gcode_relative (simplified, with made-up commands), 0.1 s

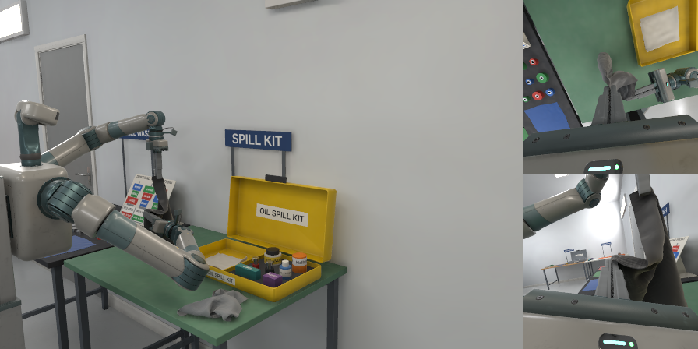R 525 51 228, 0 98 20, 95 6 -30, 2. L 624 94 381, 0 0 -100, -14 -99 0, 3. Base. Camera -503 -1559 697, 73 66 -16, 67 -74 -1

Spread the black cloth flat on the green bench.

T1 G91 G1 X0.0 Y0.0 Z0.0 A0.0 B0.0 C0.0 S0.4
T2 G91 G1 X0.0 Y0.0 Z0.0 A0.0 B0.0 C0.0 S5.8
